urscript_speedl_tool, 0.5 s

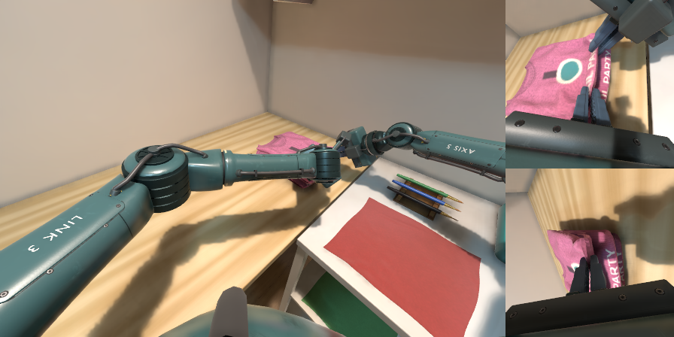R 273 356 524, -49 65 58, 45 76 -46, 5. L 200 352 449, 27 60 75, 59 51 -62, 6. Base. Camera 1205, 0 63 78, 100 0 0

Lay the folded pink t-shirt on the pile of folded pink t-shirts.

speedl(in_tool([0.000, 0.007, -0.008, -0.06, 0.00, 0.00]), a=5) # right
rq_move(255) # right
speedl(in_tool([0.003, 0.009, -0.004, -0.02, 0.00, -0.03]), a=5) # left
rq_move(240) # left
set_base([0.000, 0.000, 0.000])
